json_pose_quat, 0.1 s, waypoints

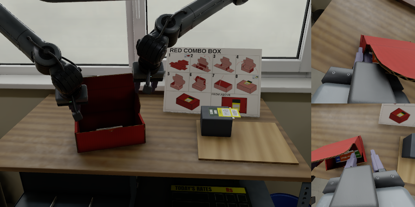R 315 -130 212, 62 -1 -78, -6 -100 -4, 45. L 352 111 150, 68 -1 -73, -3 -100 -2, 7. Base. Camera -593 51 561, 89 -21 -41, -24 -97 -1
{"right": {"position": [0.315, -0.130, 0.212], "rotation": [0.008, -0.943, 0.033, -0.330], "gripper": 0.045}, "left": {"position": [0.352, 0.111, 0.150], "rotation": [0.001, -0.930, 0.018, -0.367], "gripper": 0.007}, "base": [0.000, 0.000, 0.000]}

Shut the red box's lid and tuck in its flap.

{"right": {"position": [0.315, -0.140, 0.228], "rotation": [0.018, -0.949, 0.066, -0.307], "gripper": 0.092}, "left": {"position": [0.352, 0.111, 0.149], "rotation": [0.000, -0.930, 0.018, -0.367], "gripper": 0.000}}
